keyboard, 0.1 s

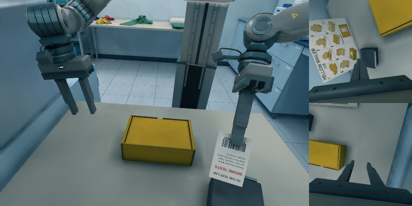R -213 326 445, 14 99 -1, -99 14 7, 50. L 206 286 292, -19 82 -54, 26 57 77, 0. Base. Camera 488, 2 55 84, 100 -4 0

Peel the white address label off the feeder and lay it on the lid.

L> a18 r1 w13 q1 x1
